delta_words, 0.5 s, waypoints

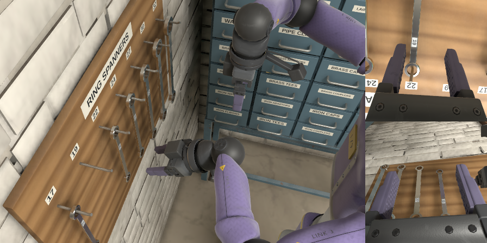R 115 580 510, 0 100 0, -28 0 -96, 68. L -66 698 415, -82 53 23, -27 0 -96, 46. Camera 2033, -1 80 60, 100 1 0

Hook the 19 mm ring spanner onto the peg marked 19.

R right 0 tipaway 0 L left 32 down 27 away 28 tipaway 4 tipleft 13
